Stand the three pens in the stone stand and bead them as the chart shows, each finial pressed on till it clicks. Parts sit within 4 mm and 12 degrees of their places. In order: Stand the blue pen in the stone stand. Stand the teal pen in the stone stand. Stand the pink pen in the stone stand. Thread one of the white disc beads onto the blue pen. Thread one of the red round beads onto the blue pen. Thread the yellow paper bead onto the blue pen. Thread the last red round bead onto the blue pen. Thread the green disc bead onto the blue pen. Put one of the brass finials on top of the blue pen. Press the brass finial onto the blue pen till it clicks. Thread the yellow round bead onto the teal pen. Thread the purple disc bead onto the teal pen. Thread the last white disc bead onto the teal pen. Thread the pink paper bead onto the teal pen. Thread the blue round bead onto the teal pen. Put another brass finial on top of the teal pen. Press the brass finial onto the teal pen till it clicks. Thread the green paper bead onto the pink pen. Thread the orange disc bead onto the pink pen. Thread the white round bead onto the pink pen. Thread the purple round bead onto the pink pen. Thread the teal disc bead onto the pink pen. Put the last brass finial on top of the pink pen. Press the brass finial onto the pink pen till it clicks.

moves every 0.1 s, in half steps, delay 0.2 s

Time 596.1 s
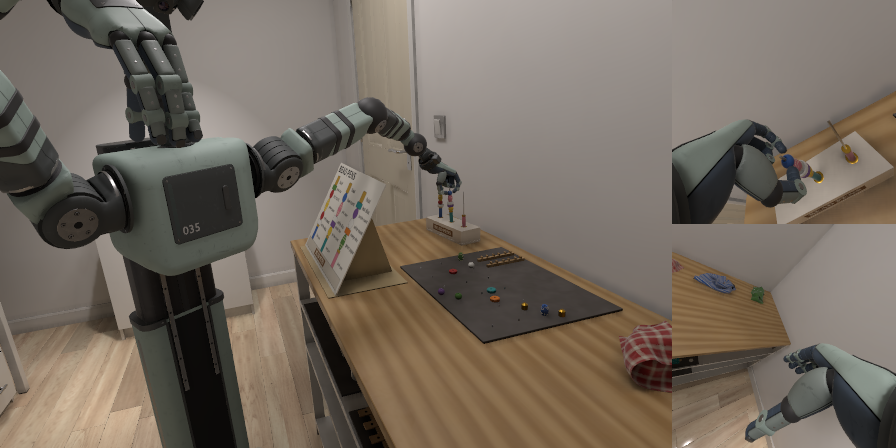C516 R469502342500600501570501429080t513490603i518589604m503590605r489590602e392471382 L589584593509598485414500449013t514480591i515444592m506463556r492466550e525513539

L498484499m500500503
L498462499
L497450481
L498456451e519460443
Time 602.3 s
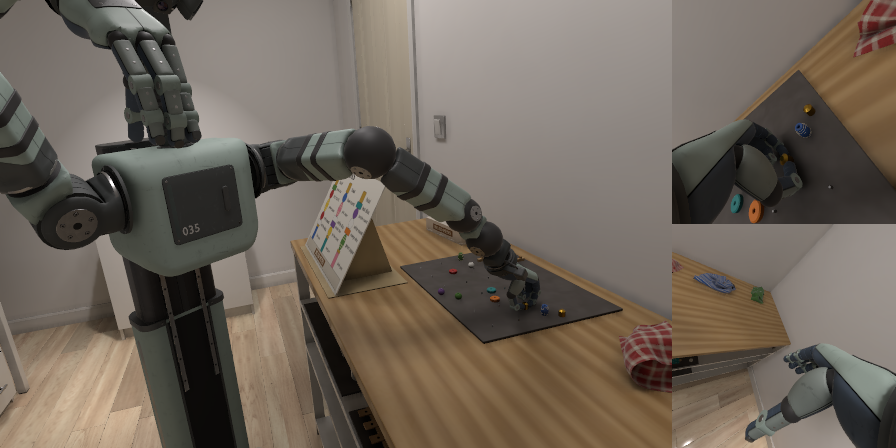C516 R468502341500600501570501429080t513490603i518589604m503590605r489590602e392470382 L596615461503600494413500450003t514473590i515451591m505463559r492466553e517523443

Lm500500497r500500498
L499496502r500500498
L499490502
L499480502e493496495
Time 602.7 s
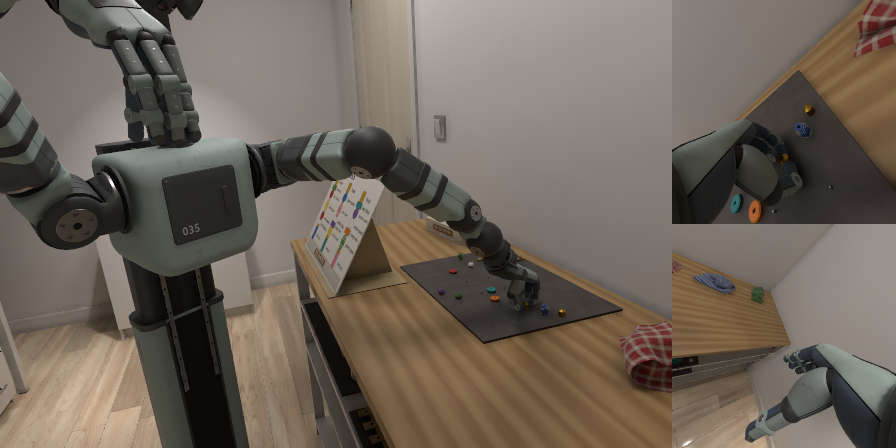C516 R468502341500600501570501429080t513490603i518589604m503590605r489590602e392470382 L596615461503600494413500450003t515473590i516451591m505463556r492466550e517523443

L498464504m500499499r500499499
L497452512
L496444540
L493446569
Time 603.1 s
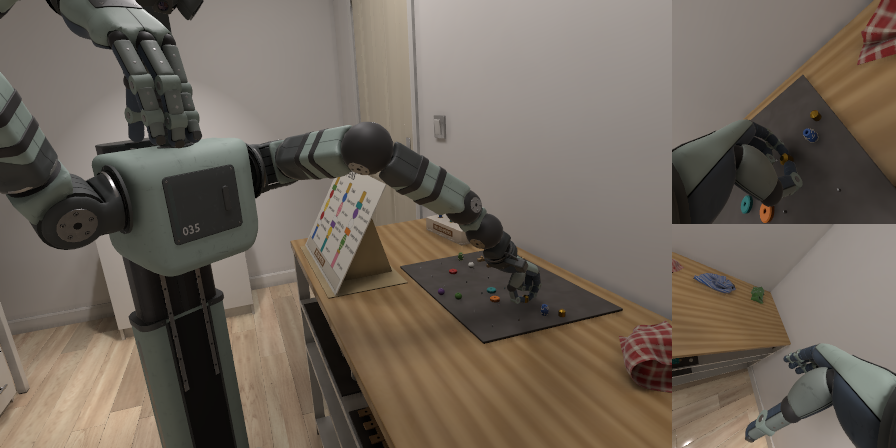C516 R468502341500600501570501429080t513490603i518589604m503590605r489590602e392470382 L596610462503600494413500450003t515473590i516451591m505463554r492465549e516521443

L494454593
L493464604
L494466607
L493466604501500498500
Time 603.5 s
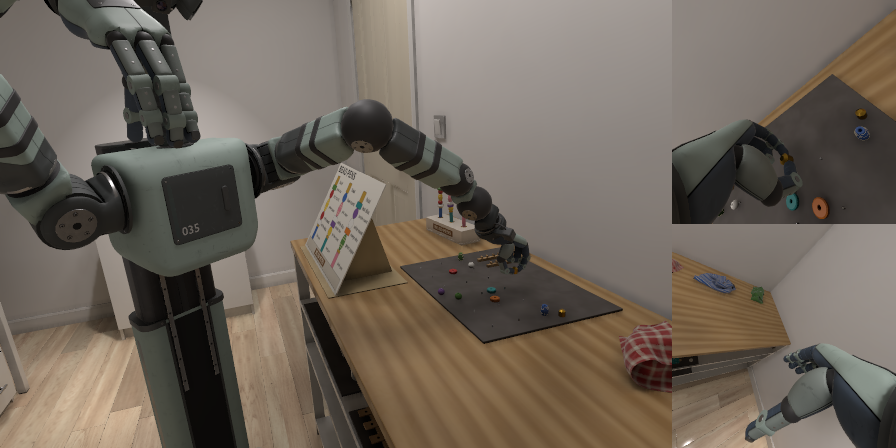C516 R468502341500600501570501429080t513490603i518589604m503590605r489590602e392470382 L595600478503600494413500450003t515473590i516451591m505462554r492465549e517512446

L493466604e528482545
L492466606e529484552
L492466606e529480559
L492466606e528480565
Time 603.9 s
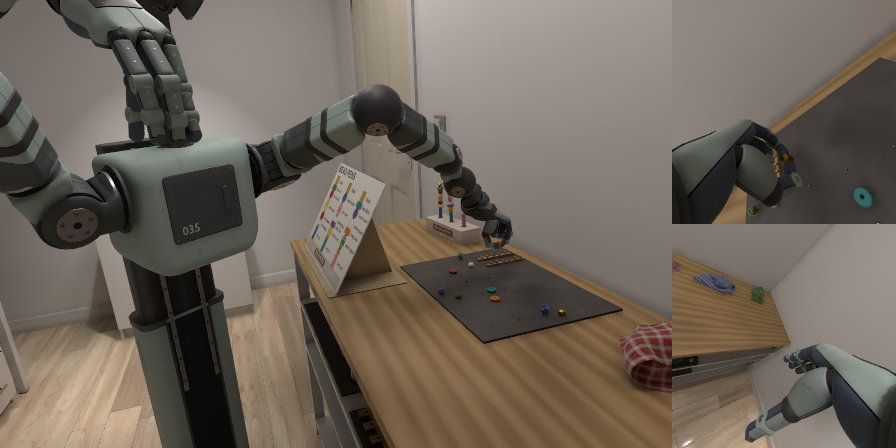C516 R468502342500600501570501429080t513490603i518589604m503590605r489590602e392470382 L593593500503600494413500450003t515473590i516451591m505462554r492465549e523506456

L492464606e527482569
L492464606
L491466603499498497500
L491466605
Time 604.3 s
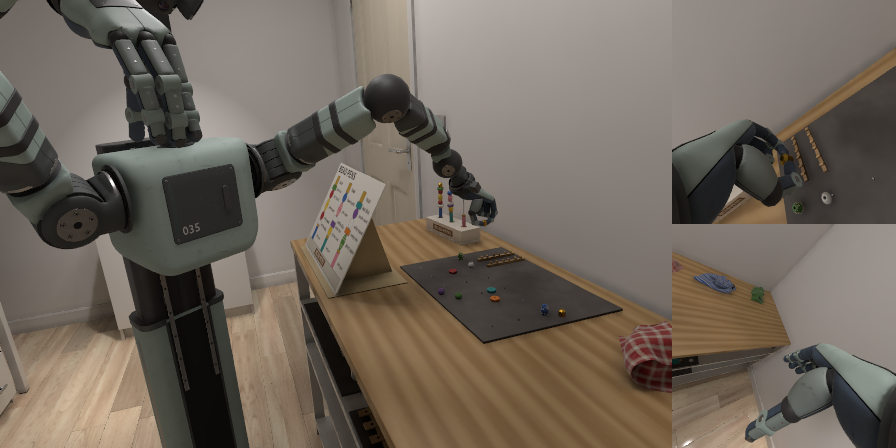C516 R468502342500600501570501429080t513490603i518589604m503590605r489590602e392470382 L592586523503600494413500450003t515473590i516451591m505462554r492465549e529502470

L493464604
L491466603
L491468605
L491470605
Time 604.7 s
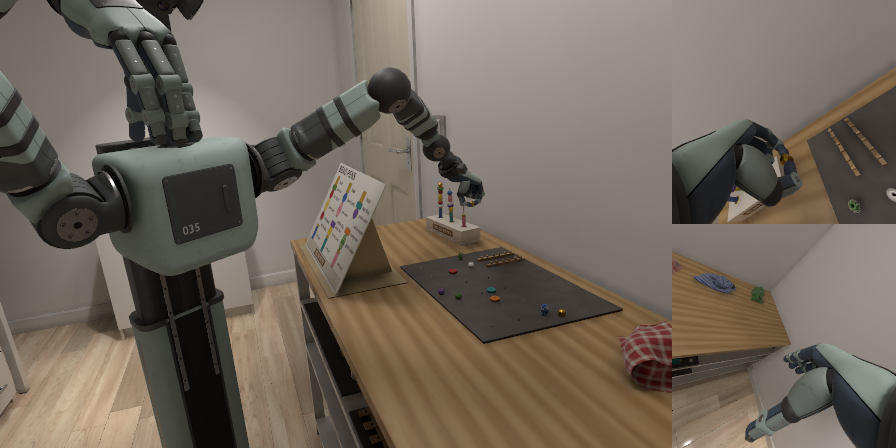C516 R469502342500600501570501429080t513490603i518589604m503590605r489590602e392470382 L591580545504600493414500450003t515473590i516451591m505462554r492465549e532498487

L490476607
L492480608
L492486608501500498500
L490492607
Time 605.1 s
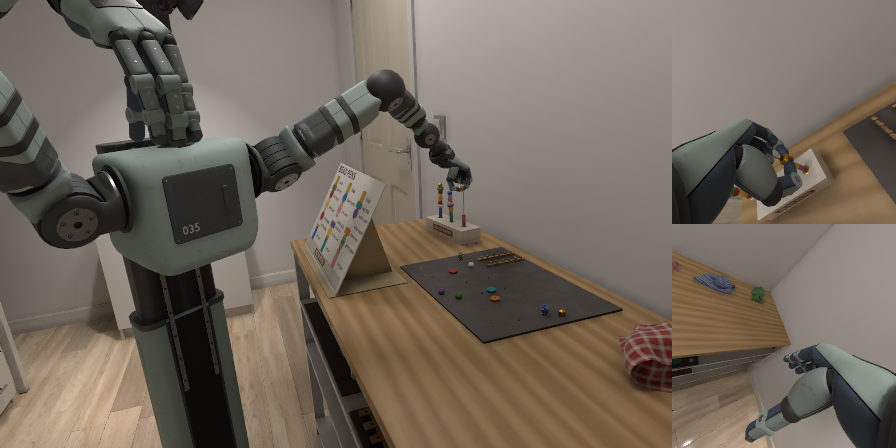C516 R469502342500600501570501429080t513490603i518589604m503590605r489590602e392470382 L589575568503600493414500450003t515473590i516451591m505462554r492465549e532498507

L489496598
L491498584
L493508556
L495514531
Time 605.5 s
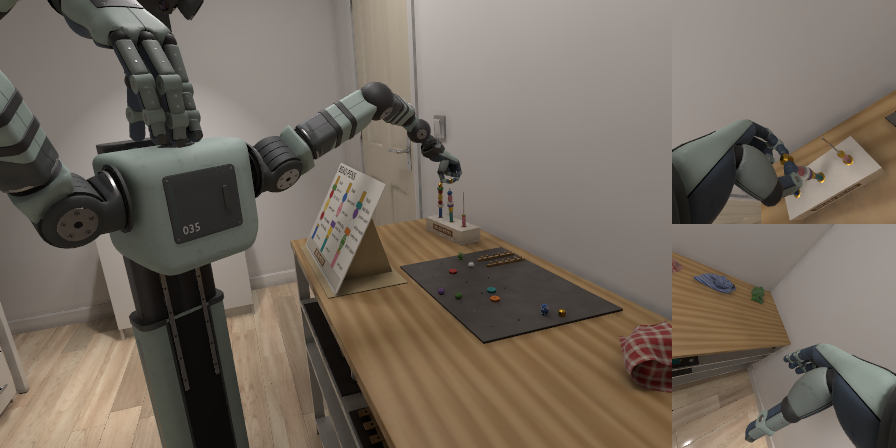C516 R469502342500600501570501429080t513490603i518589604m503590605r489590602e392470382 L588574590504600493414500450003t515473590i516451591m505462554r492465549e528504528

L497508512
hold
hold
hold
